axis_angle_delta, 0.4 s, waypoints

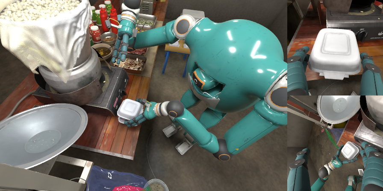R 447 -233 352, 59 49 -64, -11 -74 -67, 126, tips 0 -75 145, 12 74 146, -12 75 147. L 452 -125 88, 49 -64 -60, -79 -61 0, 126, tips 0 75 146, 12 -74 146, -12 -75 146. Camera 631 192 736, -35 -47 -81, -83 56 4

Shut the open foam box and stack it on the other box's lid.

right position: 0.0 0.0 0.0; thumb: 0.0 0.0 0.0; index: 0.0 0.0 0.0; middle: 0.0 0.0 0.0
left position: -2.3 3.2 3.8; rotation: 0.47 0.05 -0.88 1.0; thumb: 0.0 0.0 0.0; index: 0.0 0.0 0.0; middle: 0.0 -0.1 0.0
